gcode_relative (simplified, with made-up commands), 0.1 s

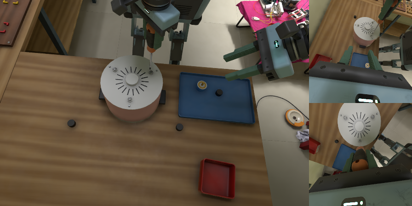R 345 -32 302, 0 0 -100, -74 -67 0, 33. L 424 166 323, 1 -71 -71, -100 -1 0, 46. Base. Camera 718 -31 730, -40 4 -92, -7 100 7

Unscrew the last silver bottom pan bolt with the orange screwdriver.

T1 G91 G1 X-0.4 Y1.1 Z-4.1 A-0.2 B-0.1 C-2.5 S0.4
